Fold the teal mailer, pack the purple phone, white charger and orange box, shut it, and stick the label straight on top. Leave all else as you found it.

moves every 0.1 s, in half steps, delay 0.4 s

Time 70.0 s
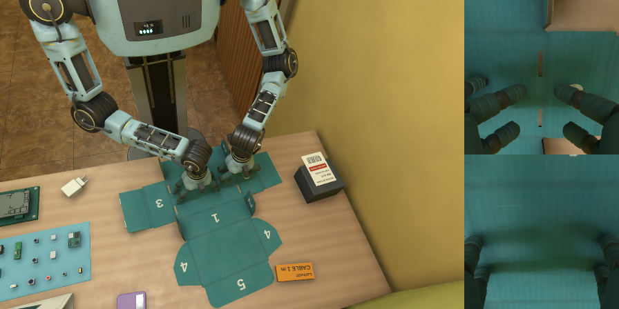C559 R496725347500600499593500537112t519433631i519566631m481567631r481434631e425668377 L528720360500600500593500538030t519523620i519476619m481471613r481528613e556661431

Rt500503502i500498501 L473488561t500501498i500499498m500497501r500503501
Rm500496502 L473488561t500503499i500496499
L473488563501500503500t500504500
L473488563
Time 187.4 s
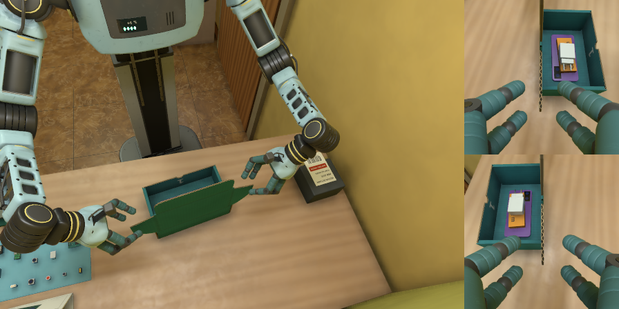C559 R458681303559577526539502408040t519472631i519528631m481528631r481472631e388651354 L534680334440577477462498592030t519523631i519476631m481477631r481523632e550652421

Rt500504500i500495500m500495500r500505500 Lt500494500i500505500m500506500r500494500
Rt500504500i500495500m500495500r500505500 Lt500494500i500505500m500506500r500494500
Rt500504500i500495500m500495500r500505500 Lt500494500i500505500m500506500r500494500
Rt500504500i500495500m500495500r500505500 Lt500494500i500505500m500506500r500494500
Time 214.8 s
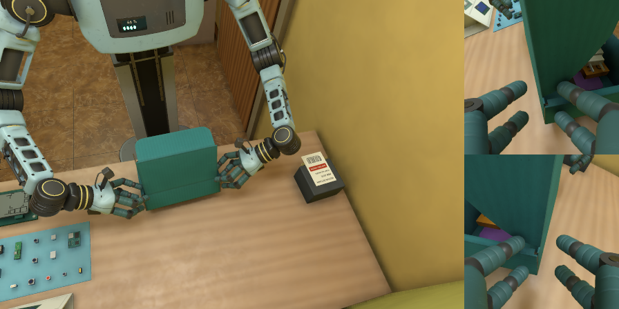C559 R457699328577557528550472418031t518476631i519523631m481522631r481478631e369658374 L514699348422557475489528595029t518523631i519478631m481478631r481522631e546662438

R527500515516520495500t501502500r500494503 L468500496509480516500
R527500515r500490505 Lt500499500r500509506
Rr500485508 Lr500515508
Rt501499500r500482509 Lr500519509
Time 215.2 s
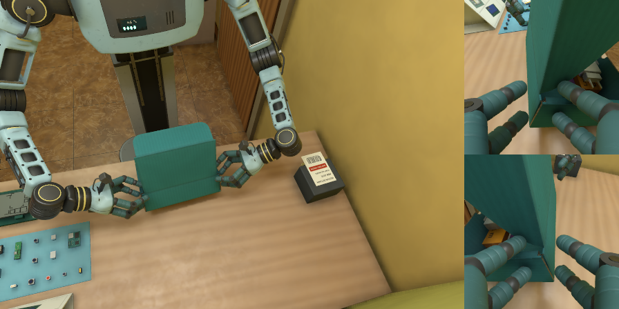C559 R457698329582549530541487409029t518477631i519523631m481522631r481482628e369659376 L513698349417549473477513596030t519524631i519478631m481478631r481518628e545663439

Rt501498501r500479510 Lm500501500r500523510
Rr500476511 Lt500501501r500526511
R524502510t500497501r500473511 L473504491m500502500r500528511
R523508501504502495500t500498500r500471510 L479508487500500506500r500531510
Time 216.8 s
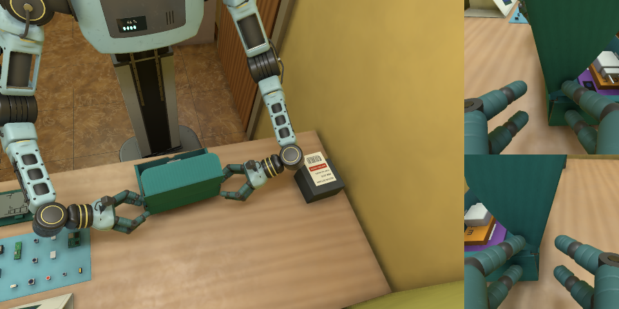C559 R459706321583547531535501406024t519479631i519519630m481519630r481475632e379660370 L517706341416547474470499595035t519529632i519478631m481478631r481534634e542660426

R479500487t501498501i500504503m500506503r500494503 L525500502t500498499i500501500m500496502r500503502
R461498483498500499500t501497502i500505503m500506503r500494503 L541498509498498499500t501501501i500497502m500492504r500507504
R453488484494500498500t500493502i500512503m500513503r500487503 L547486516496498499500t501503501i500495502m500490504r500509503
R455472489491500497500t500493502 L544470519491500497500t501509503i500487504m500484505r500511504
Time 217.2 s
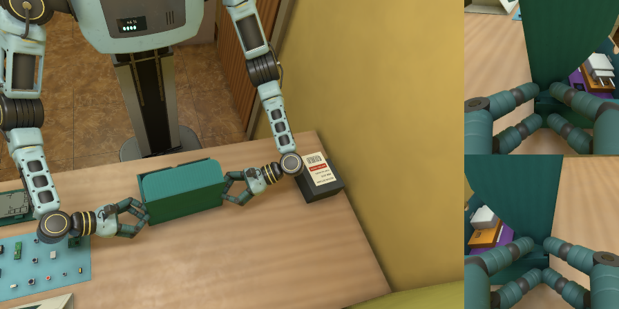C559 R460709318584545530533503405008t518485629i519509626m481507627r481493626e383660367 L517709337415546474469497595008t518515628i519491626m481496624r481509625e541658421

R465452499489500496500m500508501 L531452521489500496500
R475438506489500496500t500499500 L516440520489500496500
R486444510491500497500 L504444518491500497500t500501501
hold
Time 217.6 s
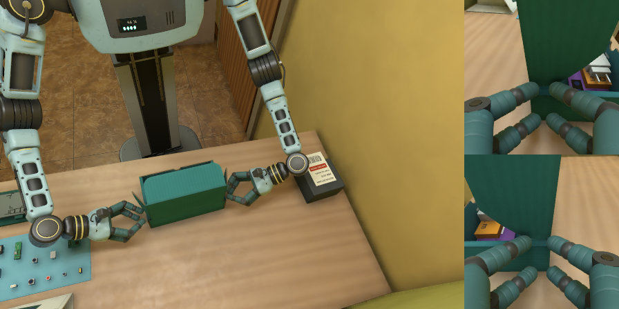C559 R455709315584545530532502405017t519481630i519515630m481515630r481486630e382659366 L523709338415545472468498595011t519516629i519489628m481490627r481514628e542657421

R499484504 L498484506
Lr500501500
Lt500499499
hold
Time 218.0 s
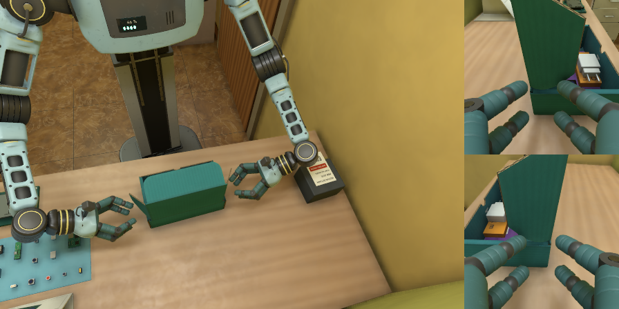C559 R451700315585545527532496405028t519477631i519522631m481522631r481478631e374658369 L527700341417546469467505594029t519523631i519478631m481478631r481522631e546659428

Lt499499499
hold
R503500503504502501500 L499500496504502501500
R508500503509506503500 L497502482509504503500t500501500
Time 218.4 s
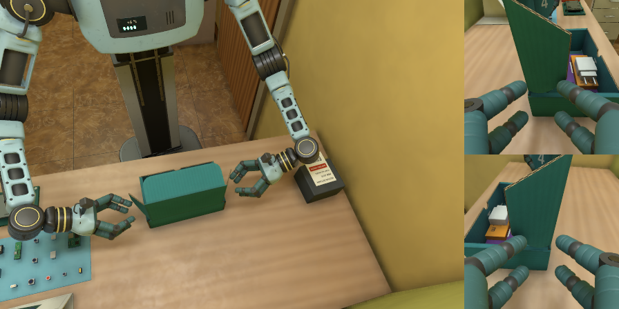C559 R450698315585545527532495406028t519478631i519522631m481522631r481478631e374658370 L527698341417546469468506594029t519523632i519478631m481478631r481522631e546659429

R514502503511506504500 L491500476511506504500
R522500503 L482500477
R528500505506502502500 L477498482506502502500
R530498506 L473498487t501500501
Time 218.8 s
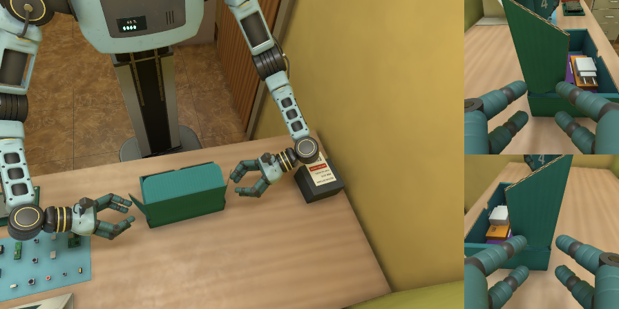C559 R450698315585545527532495405028t519478631i519522631m481522631r481478631e374658370 L527698341416545469468505595028t518522631i519478631m481478631r481523631e546659429

R532500506504500501500 L472498489
R531500508 L472500489502500501500
R531500508 L470500490t501499500
R530500510502500501500 L470500490504500501500
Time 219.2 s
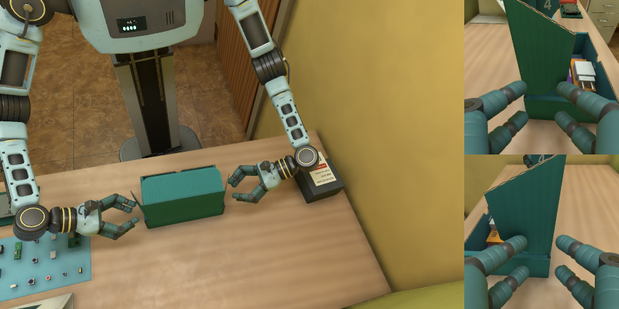C559 R454698315585545527530501405028t518478631i519522631m481522631r481478631e375658369 L524699337415545474470499596029t518523631i519478631m481478631r481523631e545656422

R530500510 L469500492t500499500
R532500513 L468500494
R526500511 L472500495
Li500501500
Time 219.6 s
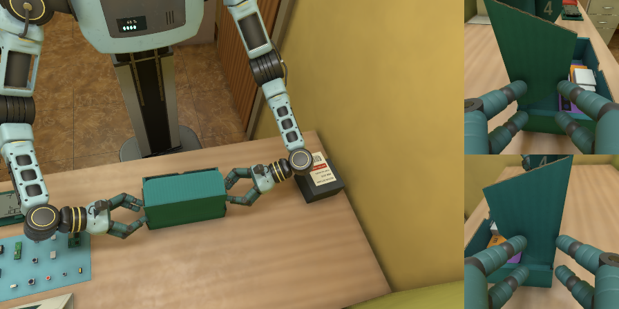C559 R459699316585545528530503405028t518478631i519522631m481522631r481478631e378659368 L520699335414545475471498596030t519523632i519478631m481478631r481523631e543656420

hold
Lt500500499
R501498503 Li500502500
Lt499500499
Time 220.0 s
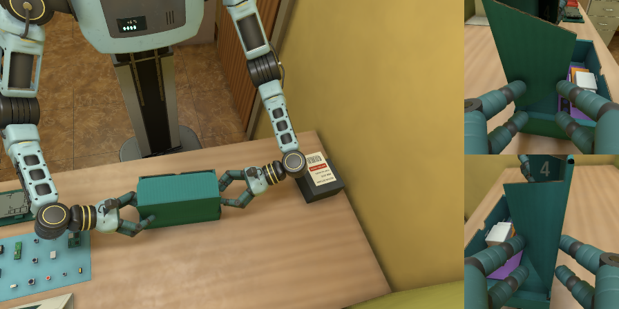C559 R464699318585545528530504405030t518477631i519523631m481523631r481478631e380660368 L515699333414545475470496595030t519522632i519477631m481478631r481523631e541657419

Li500502501
hold
Rt501501500
Lt500500501
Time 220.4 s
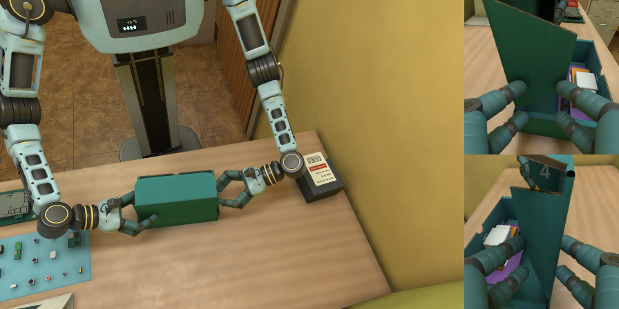C559 R465699318585545528530503405030t518477631i519523631m481523631r481478631e381660368 L514699333414545475470496595030t519522631i519477631m481478631r481523631e541657419

R500500500m500495500r500505500 L503500503t501510501i500490500m500490500r500510500
R501500498t499500500 L513500504t501515500i500485499m500486500r500513500
R501498496500502500500m500495500 L526500504t500515500m500488500
R503498497m500500499r500505500 L536498506t500509499i500493499
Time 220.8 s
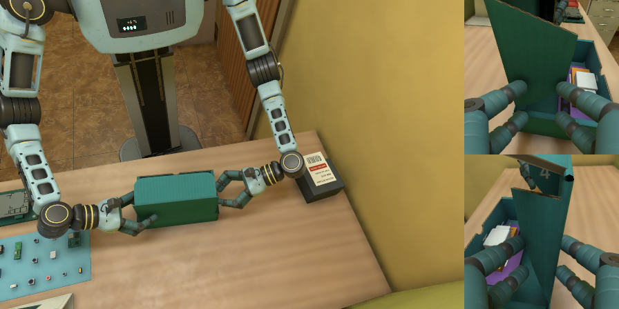C559 R465699318585545528530503405030t519477631i519523631m481523631r481478631e381660368 L514699333414545475470496595029t518522630i519477632m481478631r481523631e541657419

R503498497t500501500m500501500r500505500 L538498506t500502500
R504498495 L539498509498498499500t500498500
R504500495501502498500r500505500 L537498510
R501498496t500503499i500496499m500496499r500503499 L535498514496498499500
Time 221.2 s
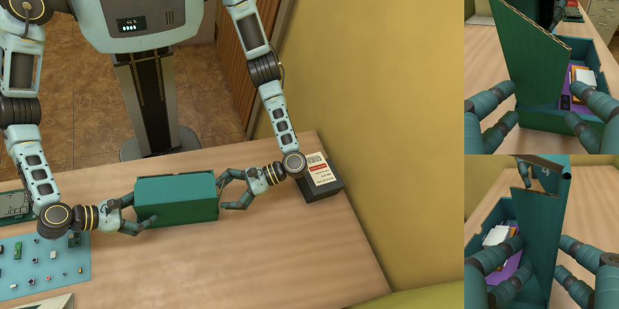C559 R465699318585545528530503405031t518476631i519523631m481519631r481482631e381660368 L516699333414545475470496595053t519535631i519466631m481467631r481533631e541657419

R501498496t500510497i500486496m500485495r500512495 L535498516496498501500
R501498496t500516495i500476491m500476490r500520490 L537498516496496501500
R505498497t500516494i500475489m500475488r500523487 L531498515496496501500
R509498503498498499500t500512496i500480491m500479490r500522489
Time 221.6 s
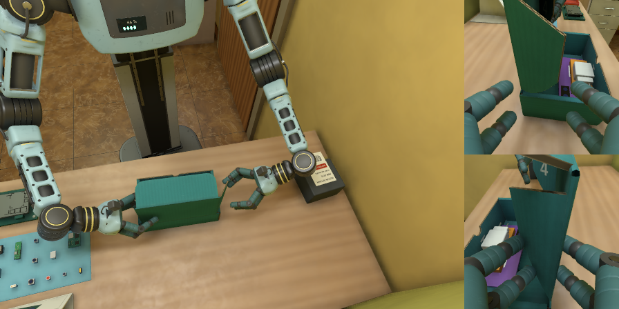C559 R465699316585545527529504404031t518476631i519523631m481521631r481487631e382660368 L523699334415545474470497595056t519536631i519464631m481464631r481535631e543655418

R514498509498496499500r500521489
R517498512496494499500 L501498503
R519498513496494499500m500482491
R519498513496494499500t500506498i500487494m500484493r500519490
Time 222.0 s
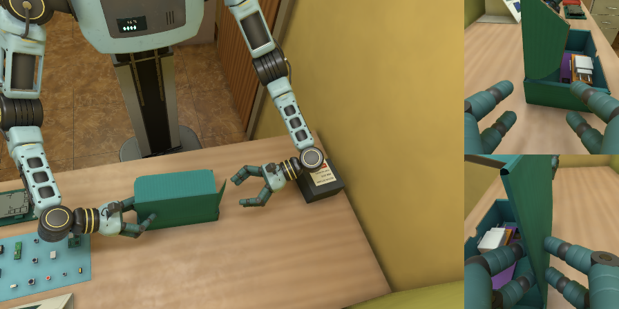C559 R466699316586544527528504404004t518489627i519509627m481509628r481493629e382660367 L529699336415544471468499595056t519536631i519464631m481464631r481535631e545655420

R520498515497492497500t500507497i500485493m500481491r500521488
R518498515
R517498512498494499500i500485492
R510498508498496499500
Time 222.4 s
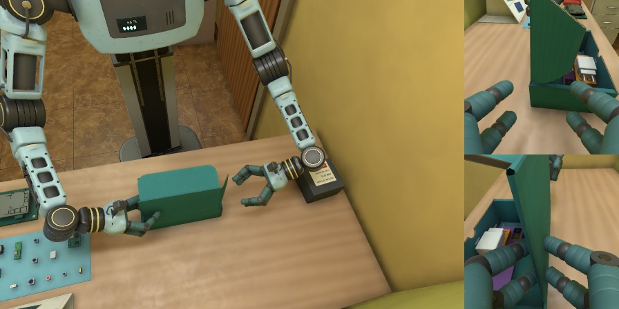C559 R468699317585544529531502405003t518489628i519509627m481510628r481493629e384660367 L530699337415544471468500595056t519536631i519464631m481464631r481535631e546655421

Rt500506497i500487493m500483491r500519489
Rt500503499i500492496m500488494r500514493
Ri500491496m500487494r500516492
Rt500505498i500488494m500484492r500518490
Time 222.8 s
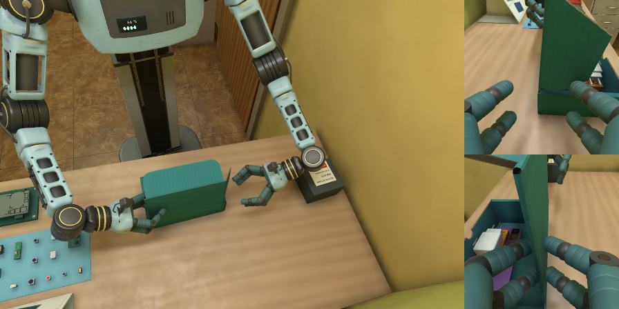C559 R472699319584544532535501406003t518489628i519509628m481510629r481493629e386661366 L530699337415544471468500595056t519536631i519464631m481464631r481535631e546655420

Rt500507497i500486493m500482491r500520489
Rt500508497i500485492m500481490r500521488
L494500500500502500500t500495500i500505500m500505500r500495500
Rt500506497i500487493m500483491r500520489 L480498496500504500500
Rt500502499i500492496m500488494r500514493 L464498494498506499500t500495500i500505500m500505500r500495500
L454498499t500495500i500505500m500505500r500495500
Rt500504499i500490496m500487494r500516492 L448500504t500495500i500505500m500505500r500495500
Rt500506498i500488494m500484492r500518490 L448498504t500495500i500505500m500505500r500495500e489514513
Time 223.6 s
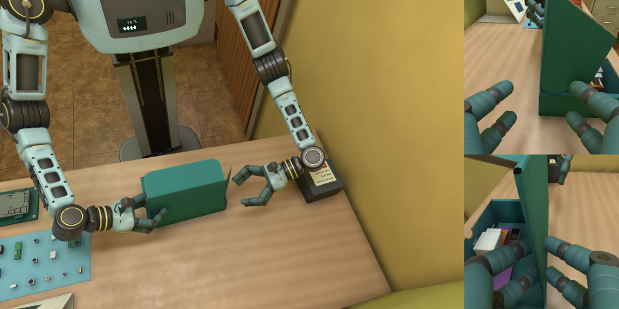C559 R472699319584544532535500407003t518489628i519509628m481510629r481493629e387661366 L530699337415544471468500595056t519536631i519464631m481464631r481535631e546655420

Rt500507497i500486493m500482491r500520489 L452498499499500502500t500495500i500505500m500505500r500495500e490510505
L460498493t500495500i500505500m500505500r500495500
Rt500503499i500492496m500488494r500515493 L468498489t500496500i500505500m500505500r500495500
L474498489t500496500i500505500m500505500r500495500
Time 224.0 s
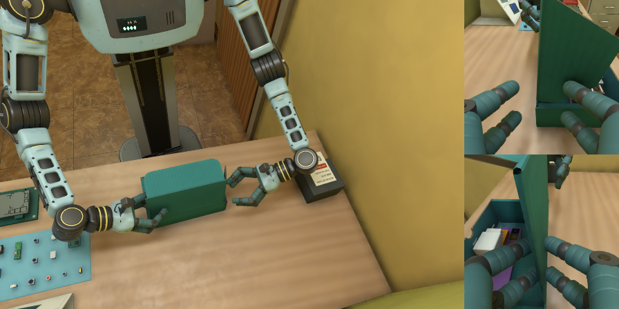C559 R472699319584544532535500407004t518489628i519509628m481510629r481493629e386661366 L523699336414544473470501595042t519529631i519470631m481471631r481529631e544656421

Ri500490496m500487494r500516492 L480498489t500501500i500505500m500505500r500495500
Rt500505498i500488494m500484492r500518490 L484500491i500505500m500505500r500495500
Rt500507497i500486493m500482491r500521489 L488500492i500505500m500505500r500495500
Rt500508497i500484492m500481490r500522488 L490498492i500505500m500505500r500495500
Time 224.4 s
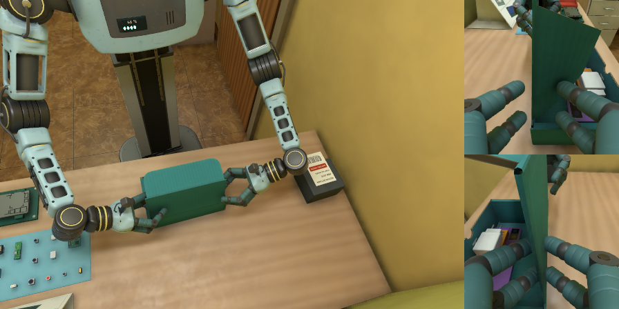C559 R472699319584544532535500407003t518489628i519509628m481510629r481493629e386660366 L516699335414544473470500596030t518522631i519476631m481477631r481523631e542658422

L494498494i500505500m500505500r500495500
L494498494t500501500i500505500m500505500r500495500
Li500505500m500505500r500495500
L495498496i500505500m500500499r500495500
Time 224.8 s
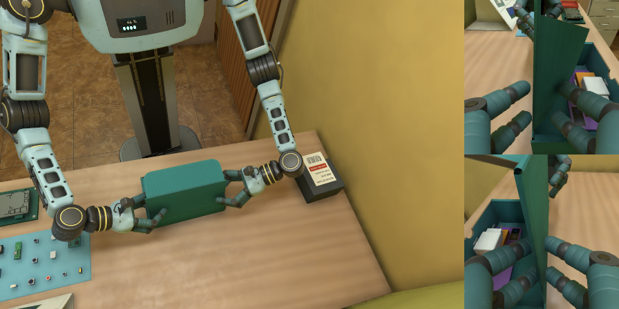C559 R472699319584544532535500406003t518489628i519509628m481510629r481493629e386660366 L513699333414543473471500596026t518524631i519482631m481482631r481517631e541658420

Li500505500m500499500r500501500
Li500502500r500501500
Lt500495499i500508497m500510497r500491496
Lt500488497i500516492m500519492r500479491
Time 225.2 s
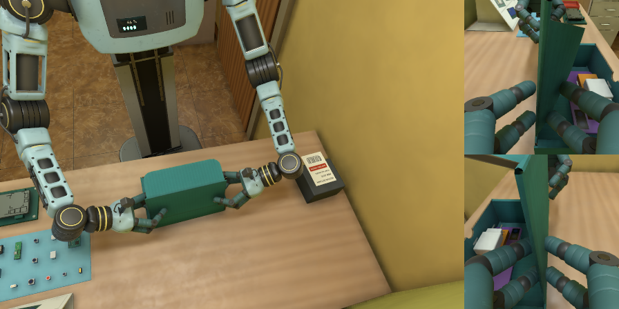C559 R472699319584544532535500406003t518490628i519509628m481510629r481493629e386660366 L512699332414543473470500596022t518525631i519487631m481487631r481512631e540657419

Lt500483494i500524486m500526486r500472485
Rt501506497i500487493m500482491r500520489 Lr500475486
R499500502t501503499i500491496m500486494r500515492 Lt500493497i500517489m500519489
Ri500492496m500487494 Lt500495498
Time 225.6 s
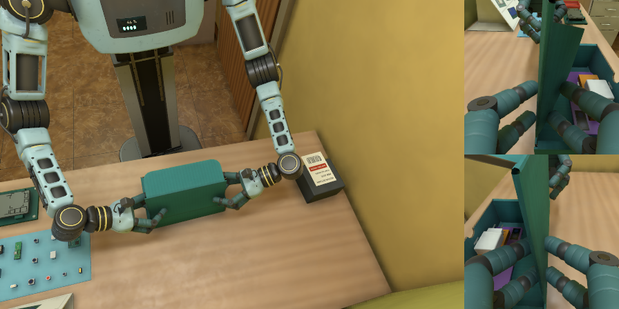C559 R472699319584544532535500406003t518489628i519509628m481510629r481493629e386660366 L512699331414544473470500595019t518525631i519490631m481487631r481513631e540657418

Rt500503499r500514493
Li500517490
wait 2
Ri500493496
hold
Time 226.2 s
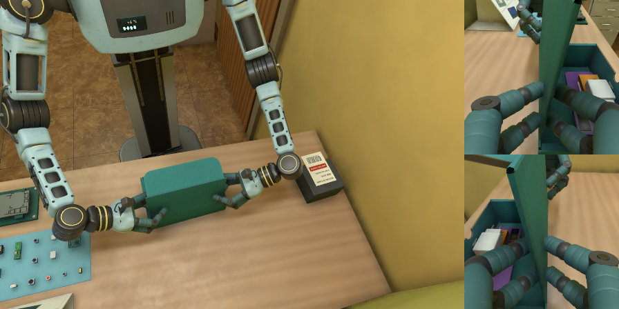C559 R472699319584544532536500407004t519488629i519508628m481510629r481493629e387661366 L512699331414544473470500595002t518514628i519496628m481494629r481509630e540657418

hold
L499496504
hold
Rt500505497i500490495m500485492r500517491
Rt500507497i500488494m500482491r500519489
Rt500509496i500486493m500480489r500521488
Rt500508497 Lr500476486
Rt500505498i500492496m500488494r500513493 Lt500497499i500510495m500512494r500485493
Rt500501500i500499499m500498499r500502499 Lt500499500i500502499m500502499r500497499
Rt500498500i500502500m500502500r500498500 Lt500502500i500498500m500498500r500502500
Rt500496500i500504500m500504500r500496500 Lt500504500i500496500m500496500r500504500
Rt500491501i500509501m500509501r500488500 Lt500509501i500488501m500488501r500511500
Rt500475502i500526502m500525501r500470500 L499498502t500525502i500469501m500471501r500528499
Rt500467501i500533501m500526501r500468500 Lt500532501i500461499m500471501r500529499
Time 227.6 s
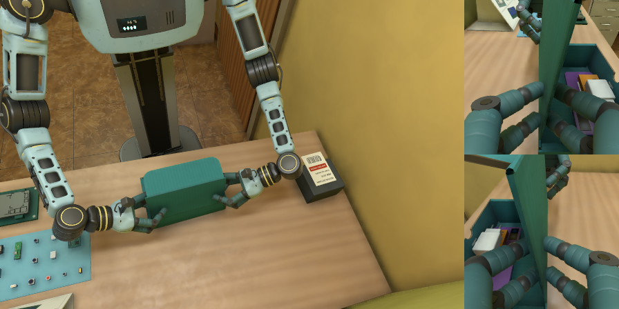C559 R472699319584544532536500407004t518488628i519509628m481510629r481493630e387661366 L512699331414544473470500595003t518515628i519496629m481493629r481510631e540657419

Rt500469499i500524501m500519501r500479500 Lt500531500i500475500m500479501r500520500
Rt500479497i500510500r500491500 Lt501521498i500490500r500508500
Rt500499500 Lt501511498i500500501
Rt500509502i500499501r500500501 Lt500494501i500502501m500499500
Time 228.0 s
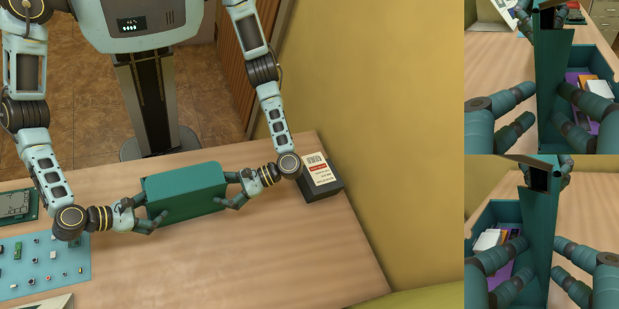C559 R472699319584544532535500407027t518476630i519519629m481521630r481480630e387661366 L512698331414544473470500595028t518527629i519482630m481481630r481521631e540657419

Rt500512502m500501500 Lt500488502
Rt500510501 Lt500486502
Rt500504500i500499500 Lt500490502i500513499m500513499r500487499
Rt500501500 Lt500482500i500529494m500529494r500470494
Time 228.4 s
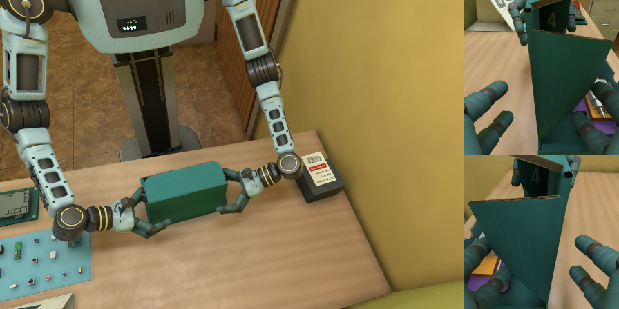C559 R472699319584544532535500407079t518446629i519541630m481539631r481460631e387661366 L512698331414543473470500595084t519559629i519459631m481461631r481540631e540657418

Rt500499500 Lt500473496i500541486m500541486r500458486
Lt500498500i500489501m500488501r500511501
Li500483502m500481502r500521503
Li500471504m500470504r500533504
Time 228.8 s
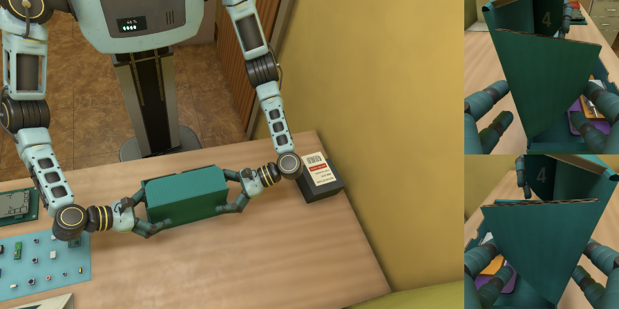C559 R472699319584544532535500407066t518459631i519540631m481539631r481460631e387661366 L512699331414543473470500595067t519545631i519462631m481463631r481538631e540657418

Lt500506500i500487501m500487501r500514501
R497498503496502499500 L501498504496500499500i500497500m500497500r500503500
R489498503489506496500 L503498511489498496500t500503500i500502500m500501500r500498500
R480500502483510494500e468504521 L506498519485496495500
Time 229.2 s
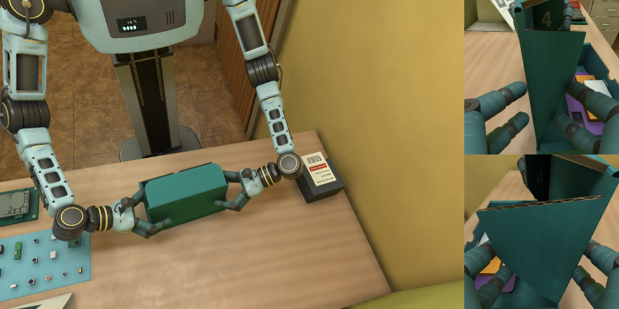C559 R472699319584544532535500407066t518457631i519540631m481539631r481460631e387661366 L512699331414544473470500595048t519535631i519471630m481472630r481528630e540657419

R470498501t500503500 L509498522487496496500t499500500
R463498498 L516498520t500499500r500499500
R455498496t500502500 L525500521t500498500
R449500494 L535500522
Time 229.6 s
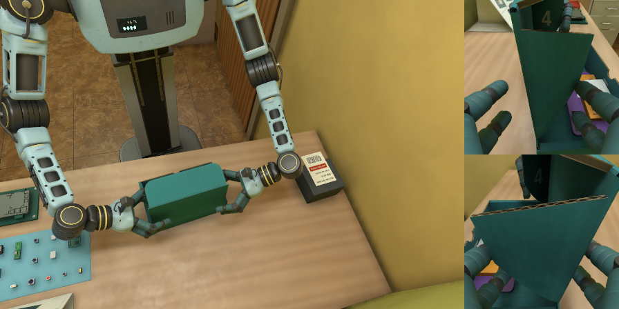C559 R472699319585544530534498406066t518457631i519540631m481539631r481460631e385661367 L512699332414544472470503595067t519541631i519459631m481459631r481541631e540658420

R442500491 L544500525
R441498495495496503500 L547498528497504495500
R447496501487486508500 L542496533494514485500
R457494509477478513500 L531494534489522475500
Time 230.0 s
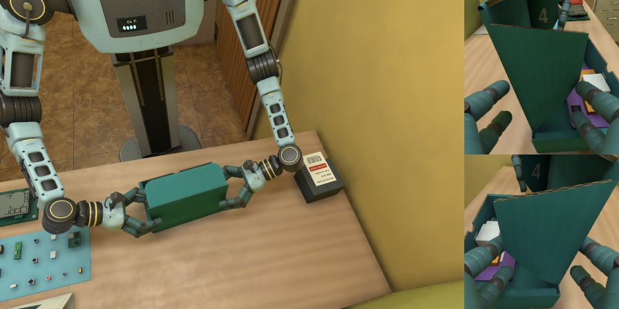C559 R467699319586544524531492405064t518460631i519540631m481540631r481460631e380661370 L514698334416544468469509595066t518542631i519460631m481459631r481541631e541660425

R462494513472472516500 L525494534487528470500
R463494515469470517500 L520494534485530468500
R465494516469470517500 L518494535485530468500
R468494519468470519500 L513496536486530466500
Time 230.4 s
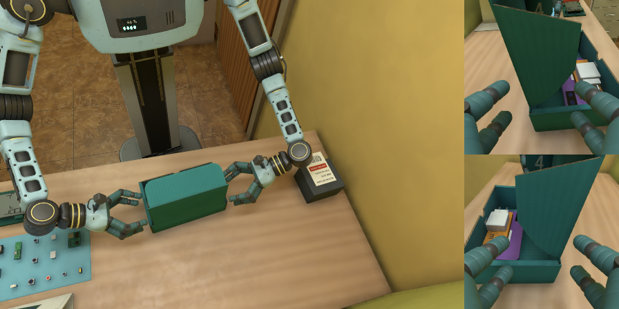C559 R456699318585546525533490406064t518460631i519540631m481540631r481460631e375659371 L522698339416545469471511595064t519540631i519460631m481459631r481540631e545659428

R473496525468470519500 L509498537486530466500
R476498528469468517500 L503498535485530468500
R479498531469468517500 L501498536485530468500
R479498531471470518500 L498498537485530468500
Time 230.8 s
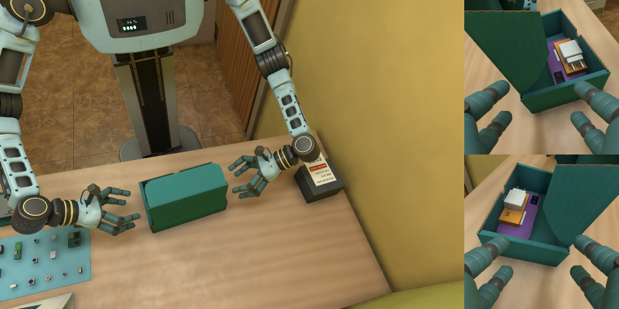C559 R451698319577557529547480414064t518460631i519540631m481540631r481460631e370655369 L526698344421557477487521597064t519540631i519460631m481459631r481540631e549657430

R481500532470470520500 L496500537487530468500
R483500532469470517500 L496500537487530468500
R485500531469470517500 L493500534485530468500
R490500530469470517500 L492500531486530466500
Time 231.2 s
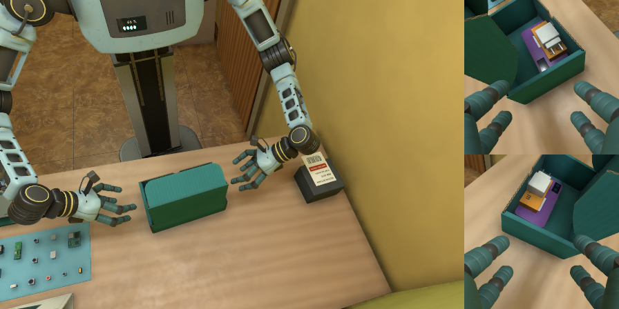C559 R445698324563571530566470431064t518460631i519540631m481540631r481460631e365652369 L528698351431571486512531594064t519540631i519460631m481459631r481540631e552656434

R494500530469470517500 L487500527486530466500
R499500529468470519500 L484500524485530468500
R501502528469470517500 L482502522485530468500
R503502528469470517500 L480502521485530468500
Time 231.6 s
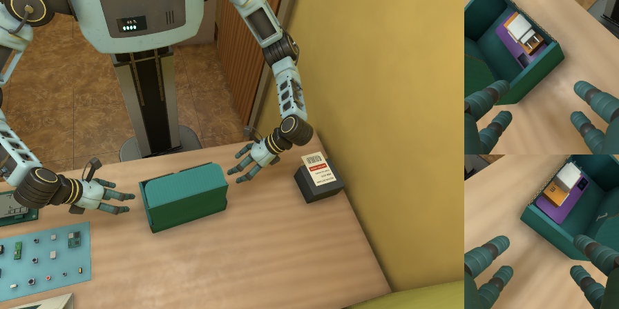C559 R442699329550583526580467450064t518460631i519540631m481540631r481460631e361648369 L527698357444582490534534588064t519540631i519460631m481459631r481540631e555655439

R504502527469470517500 L481502519485530468500
R508502526468470519500 L480502516485530468500
R511502523468470519500 L479504512485530468500
R517504518469470517500 L477504505486530466500
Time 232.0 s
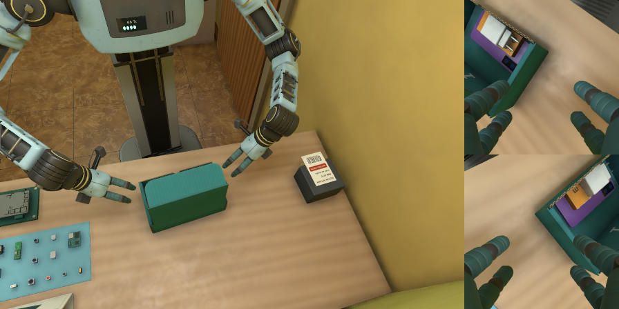C559 R441699333537591517591469472064t518460631i519540631m481540631r481460631e359646369 L525699361460591491556532577064t519540631i519460631m481459631r481540631e557654442

R523504512469470517500 L476504496486530466500
R530506506469470517500 L474504489486530466500
R535506503469470517500 L474506483485530468500
R537506502468472519500 L475506481485530468500
